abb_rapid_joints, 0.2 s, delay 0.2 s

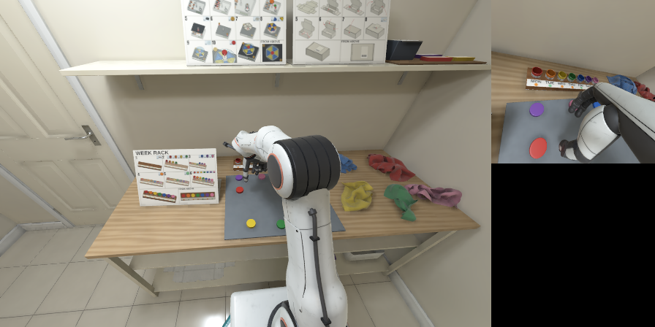R joints -11 24 96 -46 51 59, 699 60 104, -8 10 -99, 75 -65 -13, 68, tips 21 22 176, 34 111 178, 9 112 178, -14 57 93, -30 55 84. Torso joints 458. Base. Camera 27 149 736, 77 -7 -63, -9 -100 0
MoveAbsJ [-10.7,24.1,96.4,-46.0,51.1,59.4], vmax, fine, tool0;
g_MoveTo 67.9;
Set_thumb [21.1,22.3,176.5];
Set_index [33.9,111.1,177.9];
Set_middle [9.2,112.0,177.7];
Set_ring [-13.8,56.7,93.5];
Set_little [-30.0,55.3,84.2];
Set_torso [458.4];
Set_base [0.0,0.0,0.0];

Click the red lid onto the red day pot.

MoveAbsJ [-19.2,21.9,105.6,-60.1,44.4,76.2], vmax, fine, tool0;
g_MoveTo 63.2;
Set_thumb [21.1,25.1,176.5];
Set_index [33.9,109.0,177.9];
Set_middle [9.2,109.8,177.7];
Set_ring [-13.7,57.3,94.0];
Set_little [-30.2,55.3,84.9];
